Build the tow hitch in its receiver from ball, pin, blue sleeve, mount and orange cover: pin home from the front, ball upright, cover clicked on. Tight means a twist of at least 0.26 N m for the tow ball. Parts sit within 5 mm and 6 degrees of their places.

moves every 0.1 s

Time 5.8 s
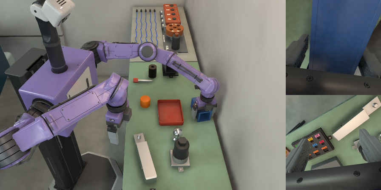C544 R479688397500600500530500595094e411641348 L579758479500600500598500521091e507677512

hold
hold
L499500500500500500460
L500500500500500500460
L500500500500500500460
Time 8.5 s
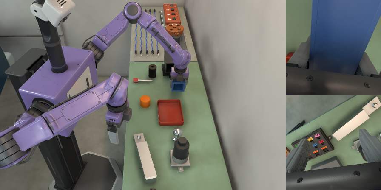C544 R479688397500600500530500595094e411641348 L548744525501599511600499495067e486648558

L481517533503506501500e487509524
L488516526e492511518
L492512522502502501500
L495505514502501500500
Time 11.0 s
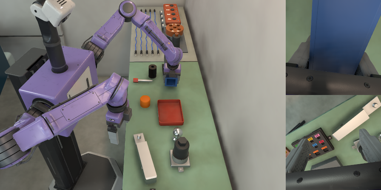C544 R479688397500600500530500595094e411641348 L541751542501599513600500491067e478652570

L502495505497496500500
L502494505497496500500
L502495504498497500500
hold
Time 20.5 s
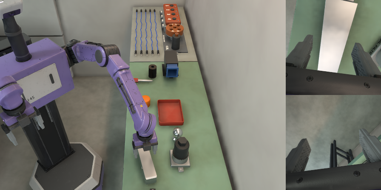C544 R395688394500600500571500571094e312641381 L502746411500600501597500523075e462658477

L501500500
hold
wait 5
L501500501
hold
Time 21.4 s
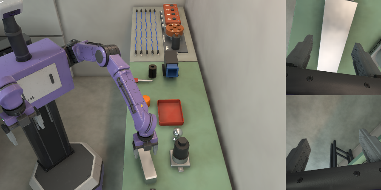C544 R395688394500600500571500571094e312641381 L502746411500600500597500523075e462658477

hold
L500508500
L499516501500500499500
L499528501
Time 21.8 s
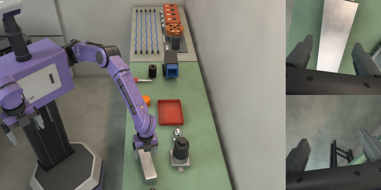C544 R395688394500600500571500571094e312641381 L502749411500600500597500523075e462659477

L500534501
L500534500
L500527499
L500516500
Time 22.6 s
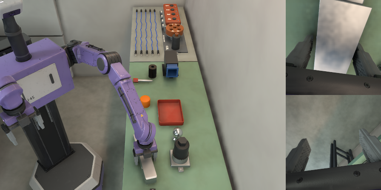C544 R395688394500600500571500571094e312641381 L502760411501600500597499523075e463666475

L500500500500500500460
L500500500500500500460
L501500500500500500490
L501500500500500500490
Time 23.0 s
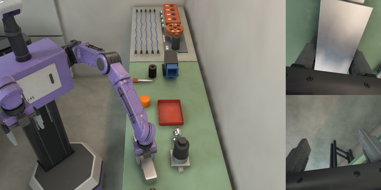C544 R395688394500600500571500571094e312641381 L502760411501600500597499523055e463666475

L501500500500500500490
hold
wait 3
L500491502500499500500
L500483504500497500500
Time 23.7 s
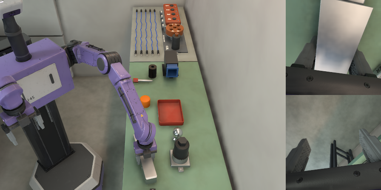C544 R395688394500600500571500571094e312641381 L502760412500600500597500523055e463666475

L500477513500492500500
L499475522500486500500
L497476533500481500500
L497481539500477500500
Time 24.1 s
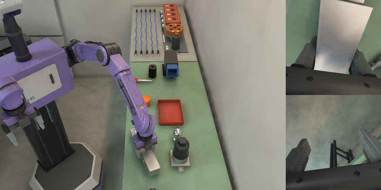C544 R395688394500600500571500571094e312641381 L502754419500600500592500539055e463657479

L498485540500476500500e499468523
L498489541500475500500
L498490541500475500500
L497490541500475500500
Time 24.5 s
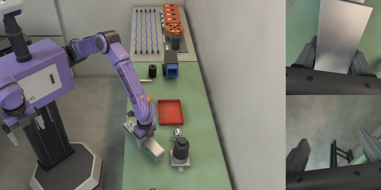C544 R395688394500600500571500571094e312641381 L502751432501600499577500564055e462647486

L497490542501475500500
L497490541501475501500
L497490541501475501500
L497490541500475500500
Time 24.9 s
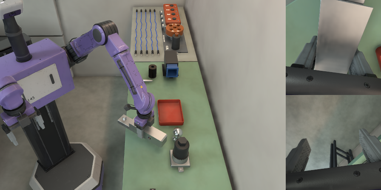C544 R395688394500600500571500571094e312641381 L501749445500600500555500583055e459639492

L497490541500475500500
L497490541500475500500
L499490540501475500500
L501490539501475500500
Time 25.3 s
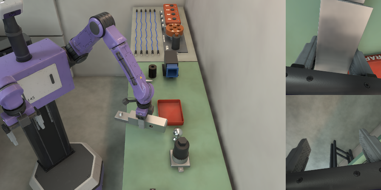C544 R395688394500600500571500571094e312641381 L501747459500600500529500596055e456633497

L505490538501475500500
L508490537500476500500
L511490536500476500500
L514490535500476500500
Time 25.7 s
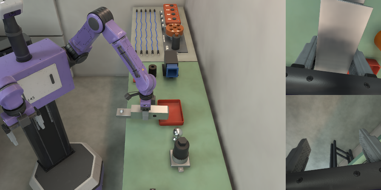C544 R395688394500600500571500571094e312641381 L504745471500600500501500600055e454629502

L517490534500475500500
L520490532500475500500
L523491531500475500500
L526490530500475500500
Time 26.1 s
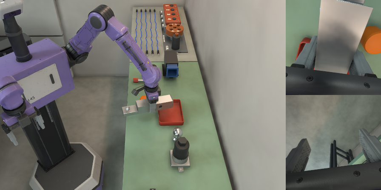C544 R395688394500600500571500571094e312641381 L511743482500600500472500596055e455629505

L528490530501475500500
L529490530501475500500
L529490529501476500500
L529490529500475499500
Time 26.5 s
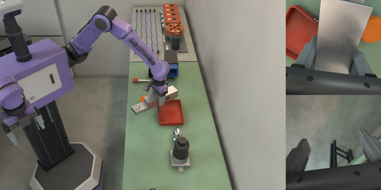C544 R395688394500600500571500571094e312641381 L520741491499600500445499584055e458631507

L530490529500475499500
L529490530500475499500
L530490529500476500500
L529490529500476500500
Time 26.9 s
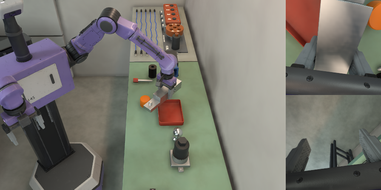C544 R395688394500600500571500571094e312641381 L531739501499600500424499565055e462634508

L529490529500475500500
L529490529501475499500
L526494526501475499500
L522501521501476499500
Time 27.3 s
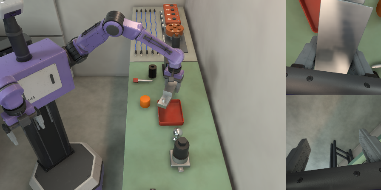C544 R395688394500600500571500571094e312641381 L540737510499600500408499540055e468639510

L515512515500475500500
L509521510500476500500
L503525511500477500500
L500522514500480499500
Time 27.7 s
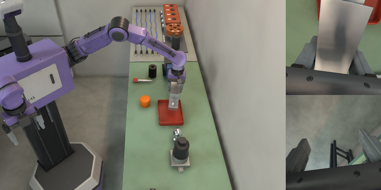C544 R396688394500600500571500571094e312641381 L544745514499600500401499513055e472645510

L498513518500484499500
L498505519500489499500
L498499514500494500500
hold
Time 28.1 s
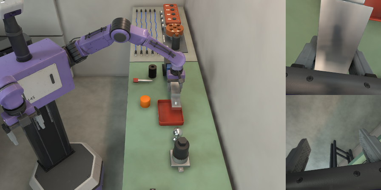C544 R395688394500600500571500571094e312641381 L544749520499600500400499500055e474647511

hold
hold
L498495500
hold
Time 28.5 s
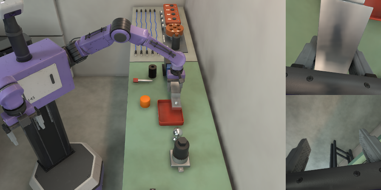C544 R396688394500600500571500571094e312641381 L544749520499600500400499500055e474647512

L498495503
L498494508
L498494514
L497493518501500499500
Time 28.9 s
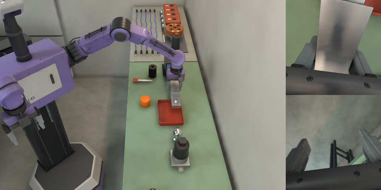C544 R395688394500600500571500571094e312641381 L544748523499600500400499500055e474647513

L497494521
L498494524
L498494528
L498495532
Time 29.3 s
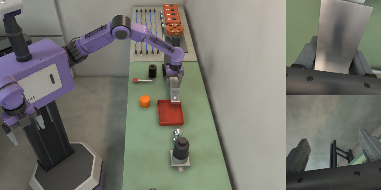C544 R395688394500600500571500571094e312641381 L543748531500600500400500500055e474646516

L498495536
L498495536
L498495535
L498495533
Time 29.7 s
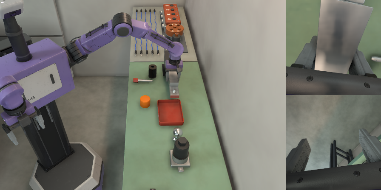C544 R395688394500600500571500571094e312641381 L543748543500600500400500500055e475647522

L498495530
L499495527
L499495524
L499496523
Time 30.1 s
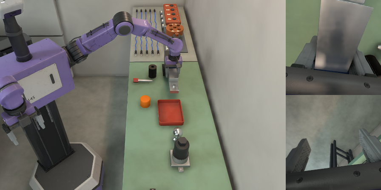C544 R396688394500600500571500571094e312641381 L543748552500600500400500500055e476648528

L498495522
L498495521
L498495517
hold
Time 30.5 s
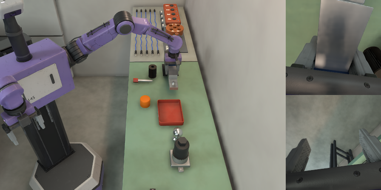C544 R395688394500600500571500571094e312641381 L543748558500600500400500500055e476649531

L499498503500500500510
hold
L498500501
L499501501500500500500
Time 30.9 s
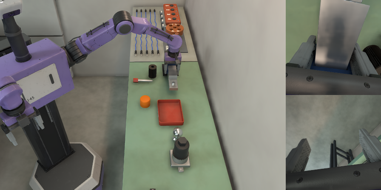C544 R395688394500600500571500571094e312641381 L543747559500600501400500500065e476649532

L500502495
L500502484
L499501473
L499500467
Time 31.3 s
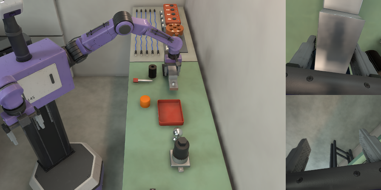C544 R395688394500600500571500571094e312641381 L543748555500600501400500500065e476648530

L499499472
hold
L500500493
hold
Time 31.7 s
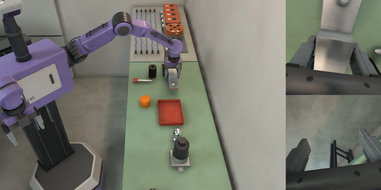C544 R395688394500600500571500571094e312641381 L543747548500600501400500500065e476647526

hold
L500500500500500500460
L500499500500500500460
L500499500500500500460
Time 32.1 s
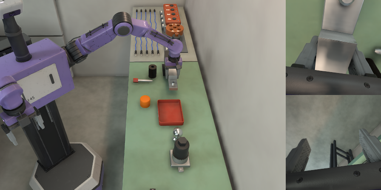C544 R395688394500600500571500571094e312641381 L543748548500600501400500500055e476647526

L500500500500500500490
L500500503500500500490
L500499509500500500490
L500499515
L500499521
L499500521
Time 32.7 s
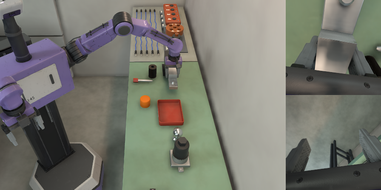C544 R395688394500600500571500571094e312641381 L543747551500600501400500500055e476648528

L499500520
L499500516
L499500514
hold
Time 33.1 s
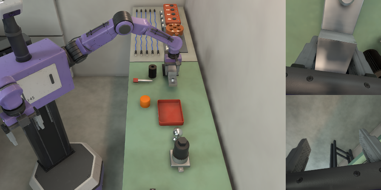C544 R395688394500600500571500571094e312641381 L543747556500600500400500500055e476649531

hold
L500500503501500500521
hold
hold
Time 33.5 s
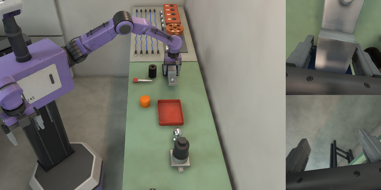C544 R395688394500600500571500571094e312641381 L543747557500600500400500500076e476649531

L500500501
hold
hold
hold
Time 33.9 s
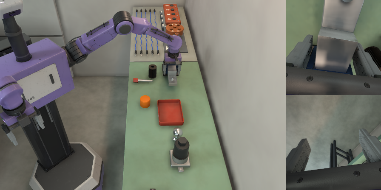C544 R395688394500600500570500571094e312641381 L543747558500600501400500500076e476649531

hold
L499500499
hold
hold
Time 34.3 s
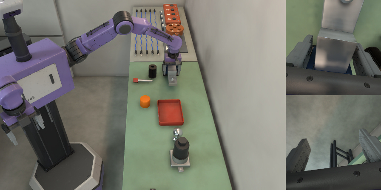C544 R395688394500600500571500571094e312641381 L543747557500600501400500500076e476649531

hold
hold
L500493500500501500500
L500484500500503500500
L500470500500505500500
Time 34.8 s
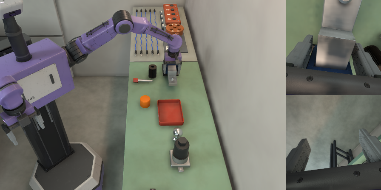C544 R395688394500600500571500571094e312641381 L543745557500600501400500502076e475648531

L499460500500507500500
L499448501500509500500
L496444502499511500500
L483450507499515500500
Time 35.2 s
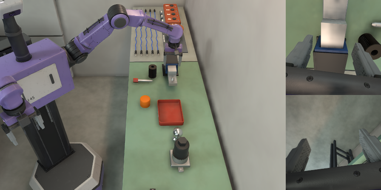C544 R395688394500600500571500571094e312641381 L543731557500600501401500510076e471641531

L468464512499518500500
L453485517500520501500e470469499
L445503520500520501500e475475490
L443518520500520501500e483483485
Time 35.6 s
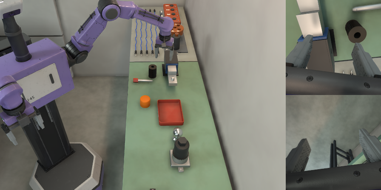C544 R395688394500600500571500571094e312641381 L528723563500600500406500534076e461631532

L448527519500520501500e490490487
L460533515500518500500e499499493
L474537510500516500500
L486534505500512500500
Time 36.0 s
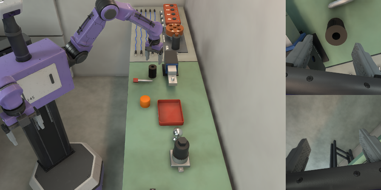C544 R395688394500600500571500571094e312641381 L515734568501600500415501552076e459629529

L494527502500509501500
L499516500
L500507500
L500502500
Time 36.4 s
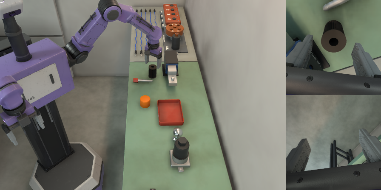C544 R395688394500600500571500571094e312641381 L514739568500600500418500557076e461631531

hold
hold
hold
L500507500
L500515500
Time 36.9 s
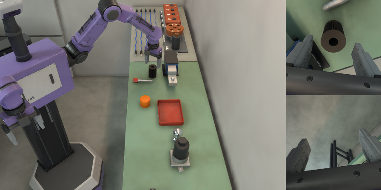C544 R395688394500600500571500571094e312641381 L514740568500600500418500557076e462631531

L500525500501500499500
L500531500
L500530500
L500524500500500500500
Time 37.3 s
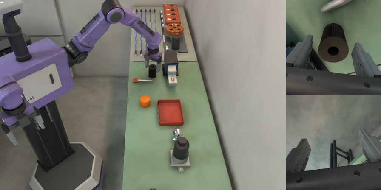C544 R395688394500600500571500571094e312641381 L514749568500600500418500557076e465635533

L500514500
hold
hold
L500500500
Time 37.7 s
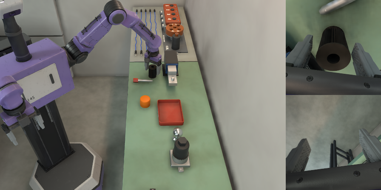C544 R395688394500600500571500571094e312641381 L514753568500600500418500557076e467637534

L500500500500500500460
L500500500500500500460
L500500500500500500460
L500500500500500500490
L500500500500500500490
L500500500500500500490
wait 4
L500494500
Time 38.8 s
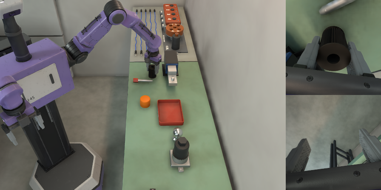C544 R395688394500600500571500571094e312641381 L514753568500600500418500557050e467637534

L501487499
L505478494
L509475488
L514484484
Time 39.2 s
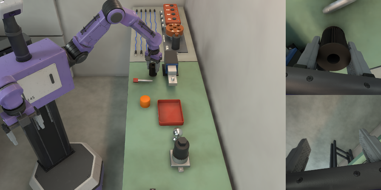C544 R395688394500600500571500571094e312641381 L515747567500600500418500557050e465634532

L514498484
L510511489
L506515494
L502511499
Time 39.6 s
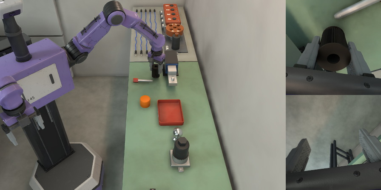C544 R395688394500600500571500571094e312641381 L519748562500600500418500557050e467636530

hold
L499501500
hold
hold
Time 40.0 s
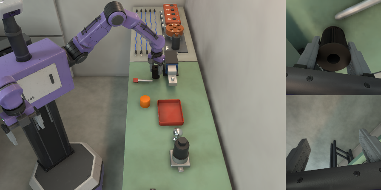C544 R395688394500600500571500571094e312641381 L519749562500600500418500557050e467637530

hold
L500503500
L500506500
L500509500
L500509500
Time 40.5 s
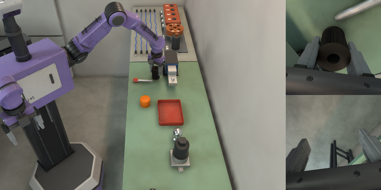C544 R395688394500600500571500571094e312641381 L519751562500600500418500557050e468638530

hold
L500503500500500500528
hold
hold
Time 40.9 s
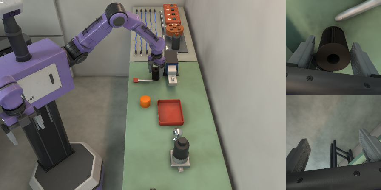C544 R395688394500600500571500571094e312641381 L519753562500600500418500557078e469638531

hold
hold
hold
L500492500500502500500
L500483500500504500497
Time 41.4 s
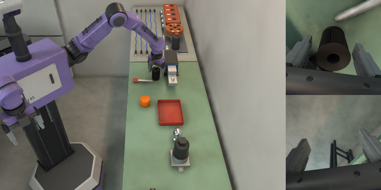C544 R395688394500600500571500571094e312641381 L519752562500600500418500558078e469638531

L500468500500508500500
L498457500500511500500
L493454498500515500496
L487459497500519500492
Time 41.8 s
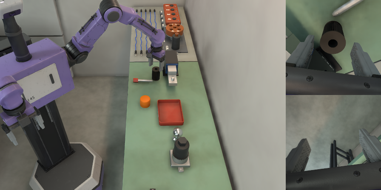C544 R395688394500600500571500571094e312641381 L519741562500600500425500566071e463632530

L479476494500523500500e477480493
L472494492500524500496e483486490
L467510491500524501500e489491486
L465518490500524501496e492494490
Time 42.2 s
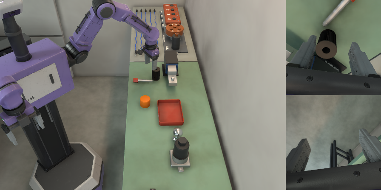C544 R395688394500600500571500571094e312641381 L509736560501600500448500585059e456626527

L464521490500524501500e494496491
L463522490500524500496e493495496
L462522490500524500500e493495499
L463522490500524500497e494496501
